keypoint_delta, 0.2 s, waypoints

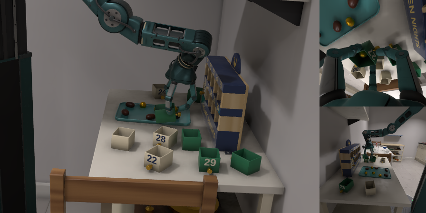R 87 487 1313, -7 100 0, 50 3 -86, 47, tips 0 -39 152, 16 9 147, -33 19 152. Base. Camera 583, 2 35 94, 100 -7 0

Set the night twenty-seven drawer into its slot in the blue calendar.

R497511530504504455514496501t500514496i500500499m518490494 B500500500
